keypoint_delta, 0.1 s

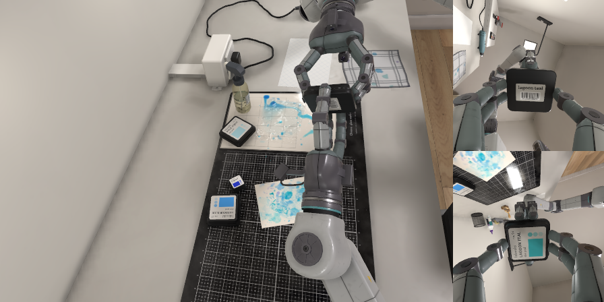R 115 396 396, -21 31 -93, 93 -24 -29, 62, tips 0 -41 145, 12 38 147, -12 38 147. L 108 406 371, 22 -31 93, -30 -92 -23, 70, tips 0 47 145, 12 -40 147, -12 -40 147. Camera 652, -13 80 59, 99 17 0

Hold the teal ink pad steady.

R502495514513495495487503503t500528494i500478496m500479496 L499501498503513503494486496t500471495i500523496m500523496
